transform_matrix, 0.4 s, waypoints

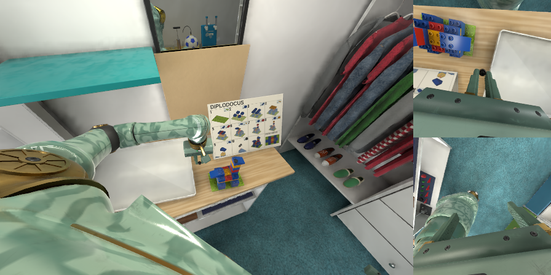R 247 -329 -4, 0 0 -100, 0 -100 0, 110. L 387 244 128, 1 0 -100, -64 77 -1, 15. Base. Head 31 47. Camera 112 41 645, 58 35 -73, 51 -86 0
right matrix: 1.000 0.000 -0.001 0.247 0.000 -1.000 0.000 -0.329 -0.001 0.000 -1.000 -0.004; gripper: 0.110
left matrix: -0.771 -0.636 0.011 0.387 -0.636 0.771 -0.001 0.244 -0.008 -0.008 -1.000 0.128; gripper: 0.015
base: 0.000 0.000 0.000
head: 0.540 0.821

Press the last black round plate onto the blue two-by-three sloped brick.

right matrix: 1.000 0.000 0.000 0.246 0.000 -1.000 0.001 -0.329 0.000 -0.001 -1.000 -0.004
left matrix: -0.756 -0.655 0.010 0.429 -0.655 0.756 -0.007 0.166 -0.003 -0.012 -1.000 0.177; gripper: 0.000
head: 0.538 0.821
